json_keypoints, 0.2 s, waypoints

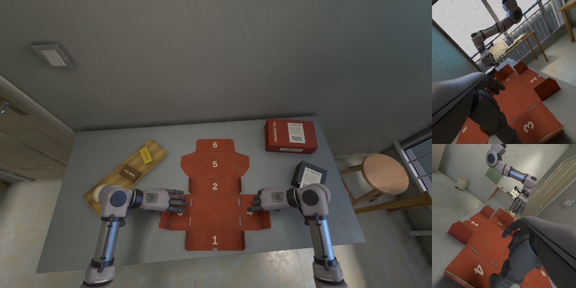R 335 -174 130, 0 24 -97, 0 97 24, 53, tips 15 2 122, 25 94 124, 5 47 96, -11 38 82, -26 35 68. L 333 181 130, 1 -24 -97, 0 97 -24, 96, tips 15 13 123, 26 -106 124, 5 -106 125, -16 -106 122, -40 -102 103. Base. Head 0 63. Camera 223 0 905, 45 0 -89, 0 -100 0
{"right": {"points": [334.4, -203.4, 246.2, 334.8, -209.5, 121.0, 334.5, -138.8, 138.8], "thumb": [14.7, 2.4, 121.8], "index": [24.8, 93.8, 123.8], "middle": [5.0, 46.7, 96.2], "ring": [-10.8, 38.2, 81.8], "little": [-26.3, 35.0, 68.0]}, "left": {"points": [332.4, 210.5, 246.3, 332.9, 237.3, 115.8, 333.1, 124.9, 144.2], "thumb": [15.0, 12.5, 122.7], "index": [25.9, -105.6, 124.4], "middle": [5.0, -106.0, 125.5], "ring": [-16.1, -106.4, 121.6], "little": [-39.7, -101.8, 103.3]}, "base": [0.0, 0.0, 0.000], "head": [-0.001, 1.101]}

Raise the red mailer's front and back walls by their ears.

{"right": {"points": [334.6, -204.2, 246.0, 334.9, -230.3, 115.3, 334.4, -118.0, 144.4], "thumb": [14.9, -12.6, 122.8], "index": [26.3, 105.7, 124.7], "middle": [5.0, 106.6, 125.5], "ring": [-15.5, 99.9, 122.2], "little": [-38.7, 98.7, 105.5]}, "left": {"points": [332.3, 210.5, 246.3, 332.9, 237.4, 115.8, 333.1, 124.9, 144.2], "thumb": [15.1, 12.7, 123.6], "index": [26.2, -105.3, 124.9], "middle": [5.0, -106.2, 125.5], "ring": [-16.1, -106.3, 121.4], "little": [-40.0, -102.2, 103.1]}, "base": [-0.1, 0.3, 0.000], "head": [0.008, 1.100]}
